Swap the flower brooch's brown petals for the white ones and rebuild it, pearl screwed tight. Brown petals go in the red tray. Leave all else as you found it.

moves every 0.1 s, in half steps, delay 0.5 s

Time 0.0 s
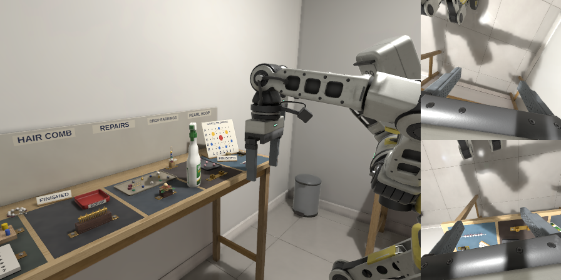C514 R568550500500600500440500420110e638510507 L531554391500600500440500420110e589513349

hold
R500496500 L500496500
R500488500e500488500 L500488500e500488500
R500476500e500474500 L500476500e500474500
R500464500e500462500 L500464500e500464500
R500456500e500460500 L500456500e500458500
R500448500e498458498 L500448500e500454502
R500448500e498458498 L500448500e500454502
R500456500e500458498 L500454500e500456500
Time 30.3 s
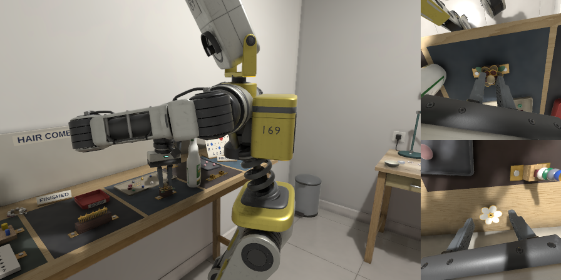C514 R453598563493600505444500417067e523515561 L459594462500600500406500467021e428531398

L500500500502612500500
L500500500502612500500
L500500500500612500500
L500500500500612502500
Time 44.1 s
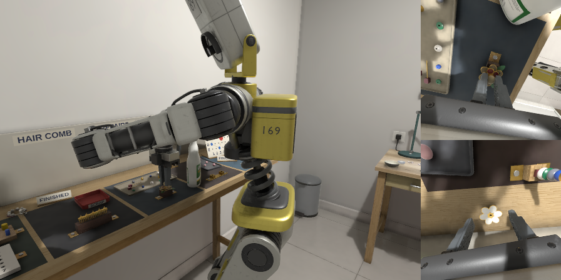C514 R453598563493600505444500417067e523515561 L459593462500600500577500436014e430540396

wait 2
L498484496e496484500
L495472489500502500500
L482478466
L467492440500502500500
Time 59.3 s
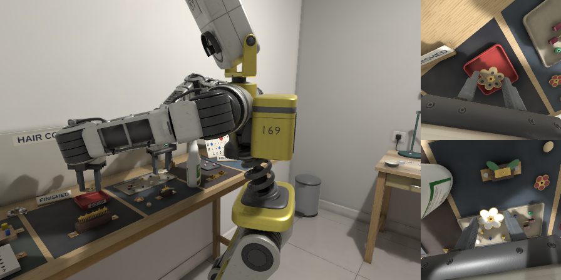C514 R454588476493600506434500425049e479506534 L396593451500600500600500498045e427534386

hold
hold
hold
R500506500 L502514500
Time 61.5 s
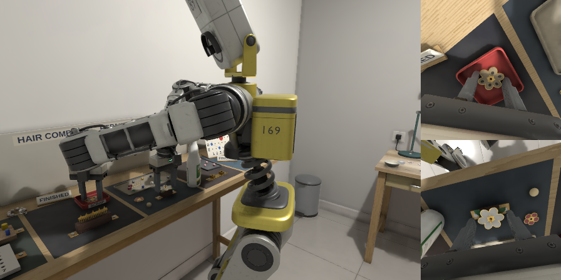C514 R459597462493600506432500427059e472513524 L396603452500600500600500498045e428539387

R498474502
R492460513498500498500 L502490500500502500500
R482452534 L504472500500508500500
R469456555498500498500e537470549 L510450501500516500500
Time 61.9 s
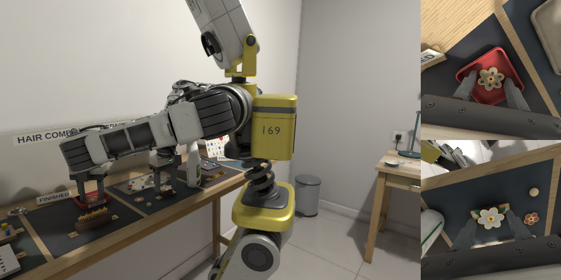C514 R459597462494600506432500427059e472513524 L396603451500600500600500498054e428539387

R457468572496500498500e542480551 L518434500500526500500
R456476585e548488554 L540440501500532500497
R461476590498500496500 L570462502498534500500
R471470591498500496500 L592484503498536498500
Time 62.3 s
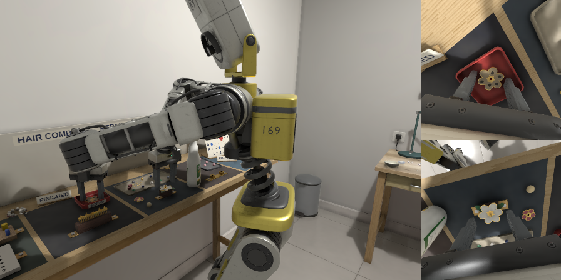C514 R458592463494600506432500427059e474510526 L397602451500600500600500497054e428539387

R481464592498500498500 L602494504500536498500e500498484
R495460592498500498500 L606502504500534500500
R505458591498500498500 L604504504500534500500
R510460584498500498500 L588520502498534498497
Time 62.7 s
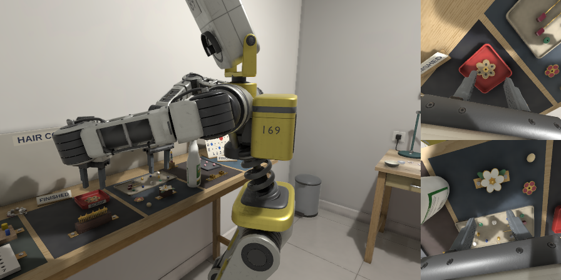C514 R450584478495600503432499427059e483505537 L401590452499600501598501480051e427534384

R511464576 L558542503498532498500
R509470561500500498500e542492519 L532552502500524498500
R507478541e525490509 L514544500500516500500
R503488523500500498500 L504526500500510500500
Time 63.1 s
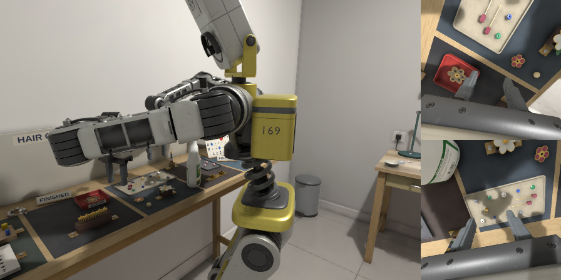C514 R446577498498600502432500427059e495504548 L422588453499600501589501455051e427534380

L500512502
R500500502
L500500500
hold
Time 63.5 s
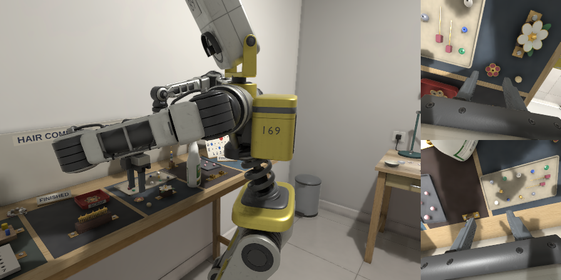C514 R448569514499600500432500427059e507502555 L436595453500600500577500436048e428538381

L500504500500500500497
L498514498
L500522498502500500497
L500524498
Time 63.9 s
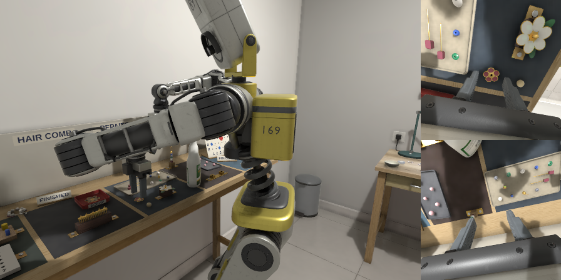C514 R449567517500600500432500427059e509502555 L437599453500600500574500432048e428540382

L500516500
L498508500
hold
hold
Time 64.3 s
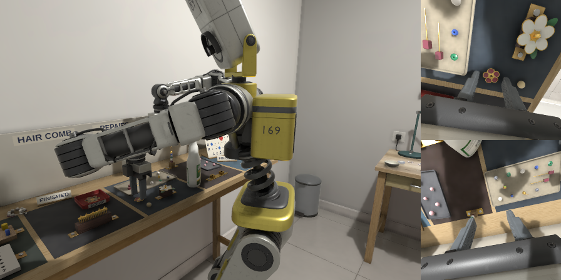C514 R449567517500600500432500427059e509502555 L437601453500600500574500432042e429540382

L500500500500498500497
hold
L500500500500500500497
hold
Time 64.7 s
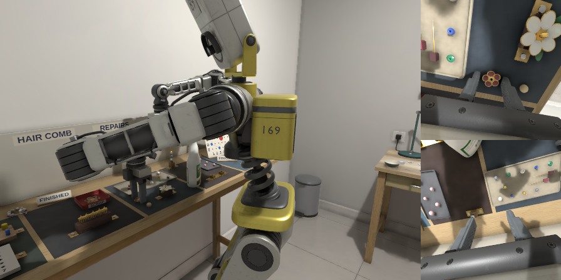C514 R449567517500600500432500427059e509502555 L437604453500600501574500432042e429542381

L500500500500500500497
hold
L500500500500500500497
hold
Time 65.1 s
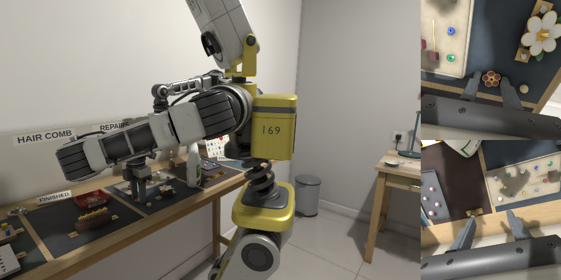C514 R449567517500600500432500427059e509502555 L437604453500600501574500433036e429542381

hold
L500500500500500500497
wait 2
L502482500
L506460503
L513438506e491468509
L527428511500502500500e490464517
L554444522
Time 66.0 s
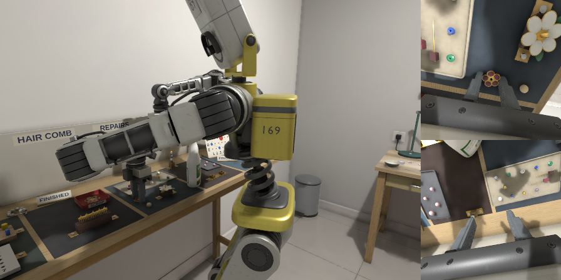C514 R449567517500600500432500427059e509502555 L437604453500600501574500433032e429542381

L579470533
L584490536498502500500
L575504531
L546518517
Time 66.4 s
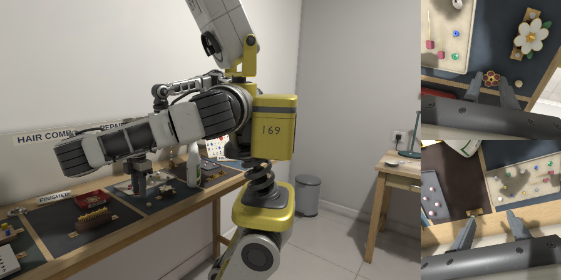C514 R449567517500600500432500427059e509502555 L438596453500600501574501433032e428539382

L519524506
L504518502
hold
hold
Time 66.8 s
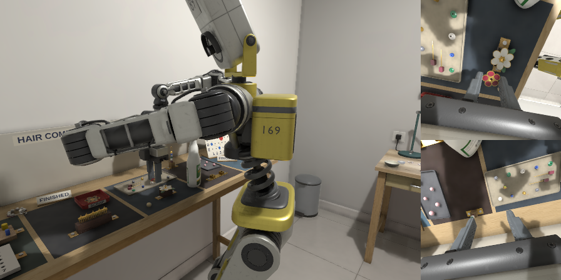C514 R449567517500600500432500427059e509502555 L453588460500600500573500432032e428537392

L500500500
hold
L500506498
L500512498
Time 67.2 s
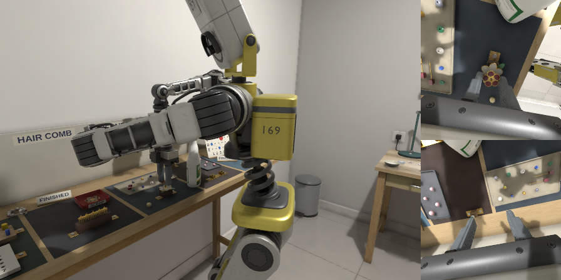C514 R449567517500600500432500427059e509502555 L459592462500600500573500432032e429540396

L500514500
L500512500
L500512500
L500512500
hold
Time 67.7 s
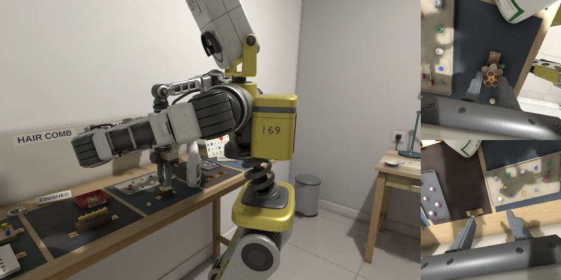C514 R449567517500600500432500427059e509502555 L459593462500600500573500432032e430540396

hold
hold
L500500500502500500509
hold
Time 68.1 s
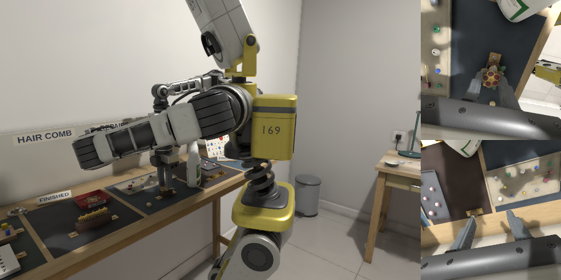C514 R449567517500600500432500427059e509502555 L459596462500600500573500432032e430541396

L500500500500500500500
hold
L498490500
L498474498
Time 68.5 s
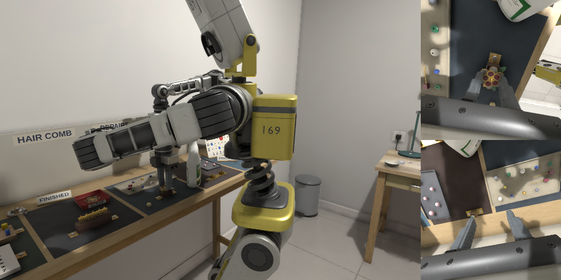C514 R449567517500600500432500427059e509502555 L459596462500600500573500432035e430542396

L492464483500498500497e490478483
L479464457500496500500e487474456
L465474436500496500497e488478430
L457492418500496500500e493484405
L460514425500496500497e502500410
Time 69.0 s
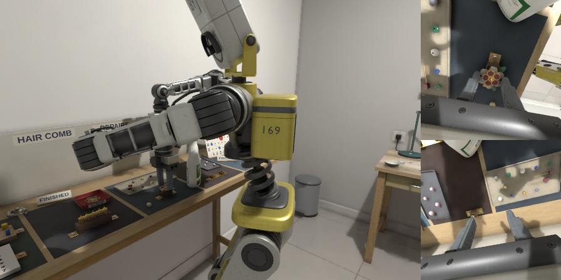C514 R449567517500600500432500427059e509502555 L459595462500600501573500432041e430541396

L472540446498496500500e509514439
L485552470498496500500
L493544487
L498526496
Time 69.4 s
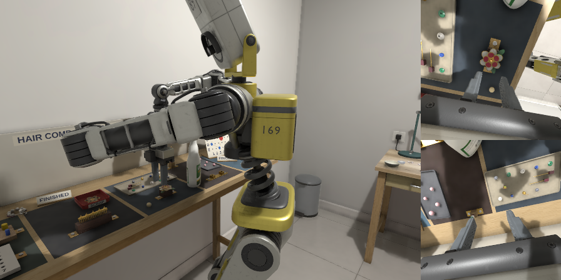C514 R449567517500600500432500427059e509502555 L455588454500600501574501433035e428537387

L500510498500500500500
L500502500
hold
hold
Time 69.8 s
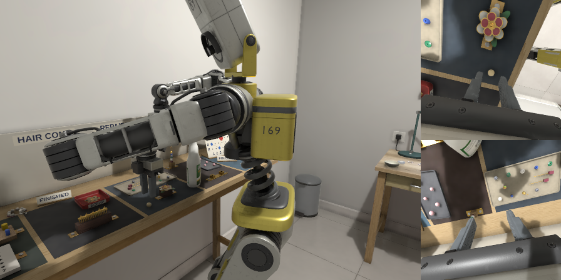C514 R449567517500600500432500427059e509502555 L448595442500600500576500436032e429539372

L500510500500500500497
L502520502
L502524502500500500497
L500520500
L500512498500500500497
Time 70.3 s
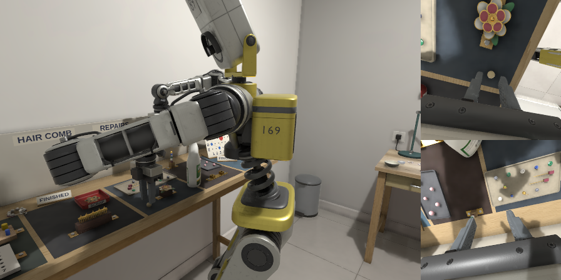C514 R449567517500600500432500427059e509502555 L448598441500600500577500436032e430540371

hold
hold
L500500500500500500497
hold
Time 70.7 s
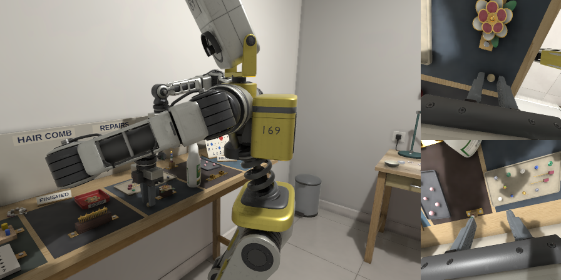C514 R449567517500600500432500427059e509502555 L448602442500600500577500436026e430542372

L500500500500500500497
hold
L500500500500500500497
hold
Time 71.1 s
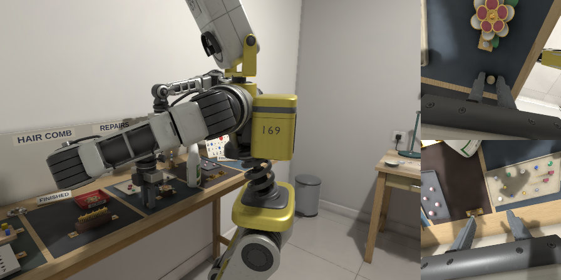C514 R449567517500600500432500427059e509502555 L448603441500600500577500436023e430543371

L500500500500500500497
hold
hold
hold
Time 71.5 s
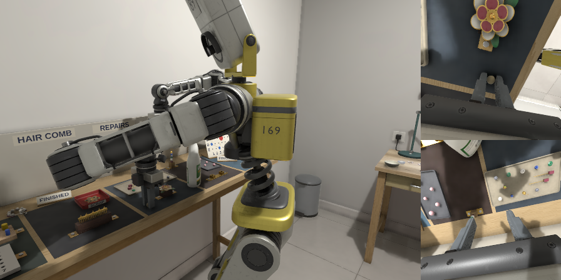C514 R449567517500600500432500427059e509502555 L448603441500600500577500436017e430543371

L500482502
L501462506
L506440515500498500500
L513430526e486468533
L528446552e488476567
L540472573e495492592
L541492579500498500500
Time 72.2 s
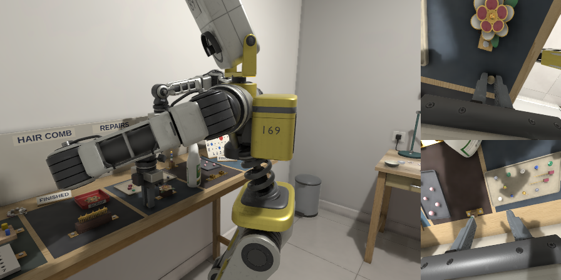C514 R449567517500600500432500427059e509502555 L448602441500600500577500436015e430542371

L536504569
L523516541500498500500
L510524517
L502518504
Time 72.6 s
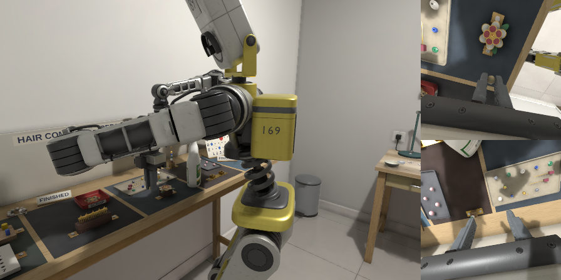C514 R449567517500600500432500427059e509502555 L453589450500600500577500436015e428537385

hold
hold
L500504500
L500510500
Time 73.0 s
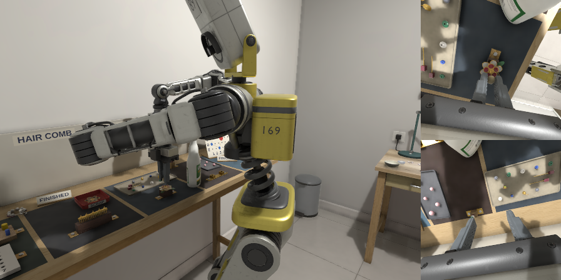C514 R449567517500600500432500427059e509502555 L459590462500600500578500437015e429539396

L498514500
L498512500
L500508498
hold
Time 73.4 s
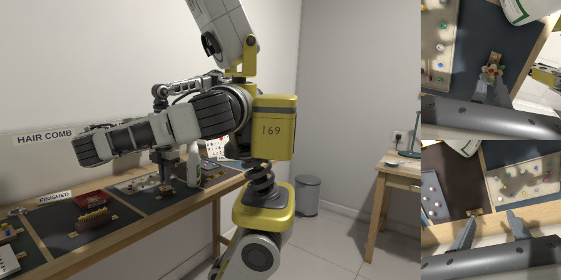C514 R449567517500600500432500427059e509502555 L459592462500600500578500438015e430540396

hold
L500502500500544500493
L500502500500588500493
L500502500500606500493e494476503
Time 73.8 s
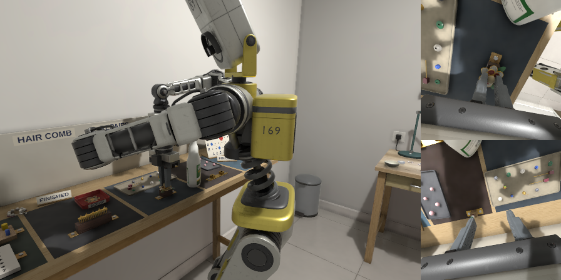C514 R449567517500600500432500427059e509502555 L459594462500600500578500437015e430541396

L500502500500608500500
L500502500500608500500
L500502500500608500500
L500502500500606500500e496478504
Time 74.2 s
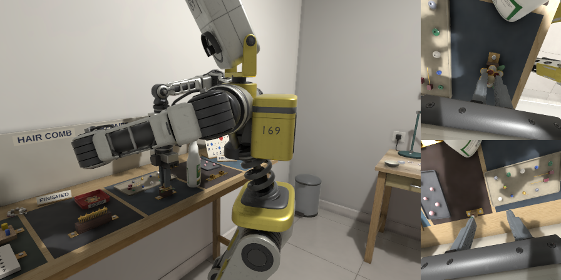C514 R449567517500600500432500427059e509502555 L459594462500600501563500422014e430541396

L500502500500606502500
L500502500500606502500
L500502500500606502500
L500502500500608500500
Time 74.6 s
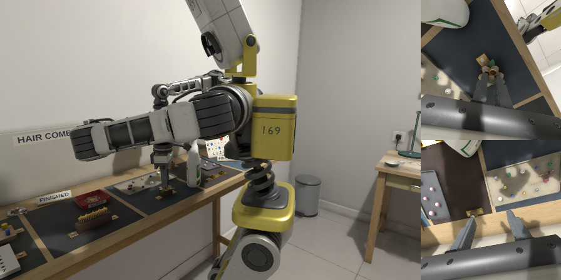C514 R449567517500600500432500427059e509502555 L459594462500600501488501401014e428536396

L500502500500608500500e498480504
L498502500500606502500
L498502500500606502500
L498502500500606500500
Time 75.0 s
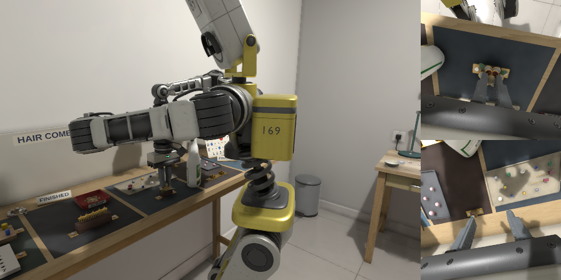C514 R449567517500600500432500427059e509502555 L459594462500600501421501439014e428532397

L500502500500606500500
L500502500502606502500e500486504
L500502500502608502500
L500502500500608500500
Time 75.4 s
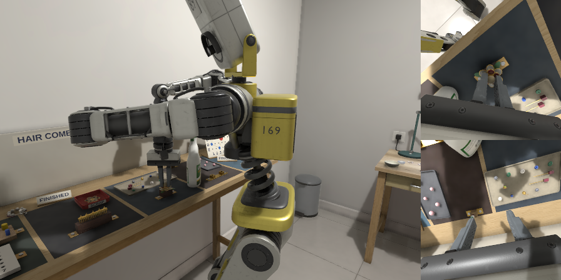C514 R449567517500600500432500427059e509502555 L459594462500600500401500514014e427529398

L500502500500606500500
L500502500500606500500e500484504
L500502500500606500500
L500502502500606500500
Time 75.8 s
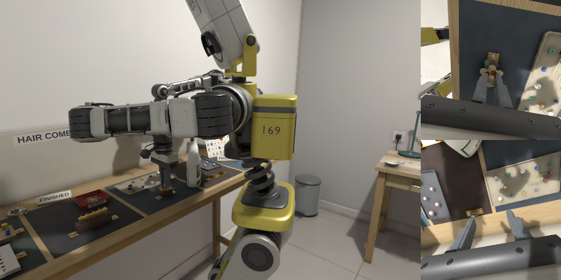C514 R449567517500600500432500427059e509502555 L459595462500600500440500580014e427526399

L500502500502608500500
L500502500502608500500
L500502500500606500500
L500502500500606500500e501488506
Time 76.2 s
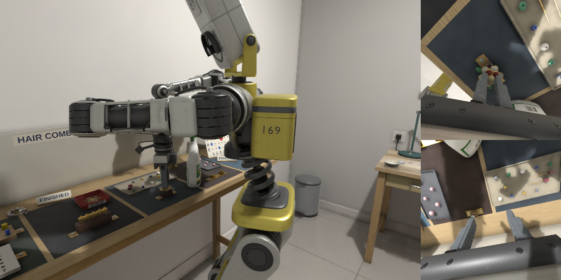C514 R449567517500600500432500427059e509502555 L459595462500600500516500599014e427523399

L500502500500606500500
L500502500502606500500
L500502500500600500500
L500502500500564500500
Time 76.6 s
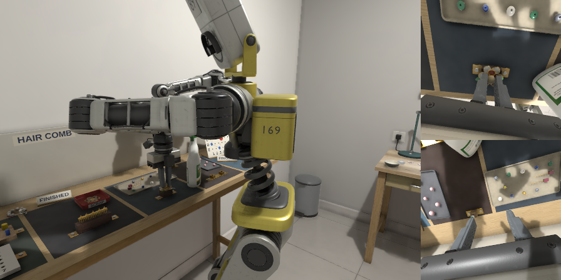C514 R449567517500600500432500427059e509502555 L459595462500600500582500558014e427521400

hold
hold
hold
L500502500500500500510
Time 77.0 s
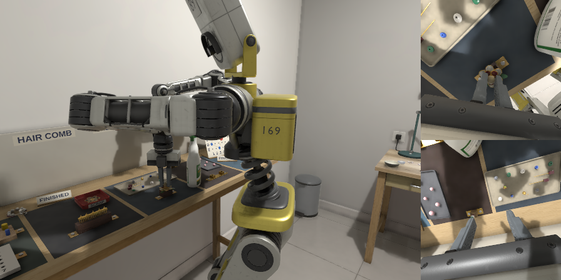C514 R449567517500600500432500427059e509502555 L459595462500600501599500483014e427519400

L500502500500500500507
hold
hold
L500498502500474498500
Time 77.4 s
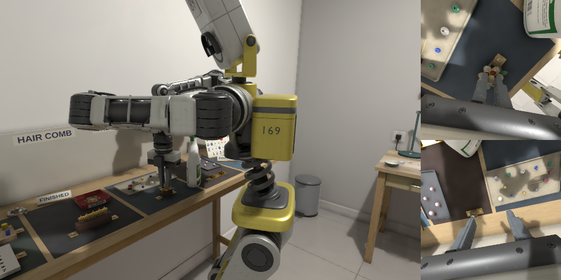C514 R449567517500600500432500427059e509502555 L459595462500600500593500465014e427519401

L500498500500430498500e500498500
L498500500500398500500
L500500500500388500500
L500500500500388500500
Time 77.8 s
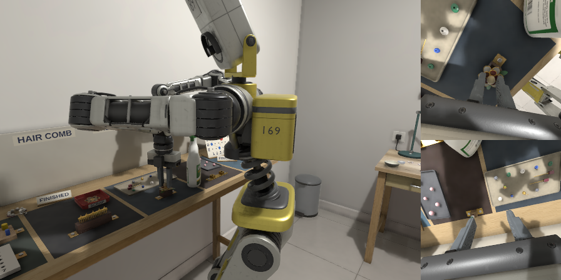C514 R449567517500600500432500427059e509502555 L459595462500600500593500464021e427519401

L500500500500388500500
L500500500498388500500e500506500
L500500500498388498500
L500500500500388500500
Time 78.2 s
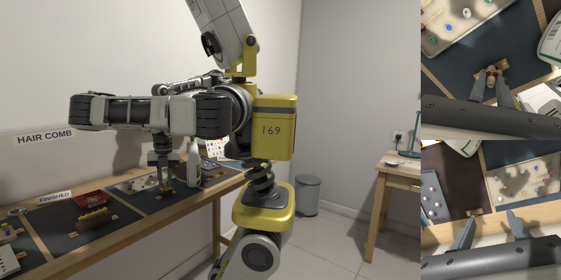C514 R449567517500600500432500427059e509502555 L459595462500600500598500518021e427519400

L500500500500388500500
L500500500500388500500e500510498
L500500500500388500500
L500498500500388500500
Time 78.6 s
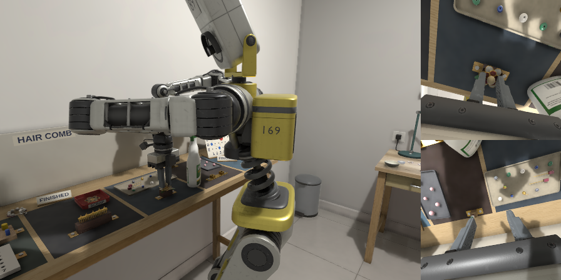C514 R449567517500600500432500427059e509502555 L459595462501600500543500590021e427522400

L500500500500388498500e502510500
L500500500500388498500
L500500500498388500500
L500500500498388500500
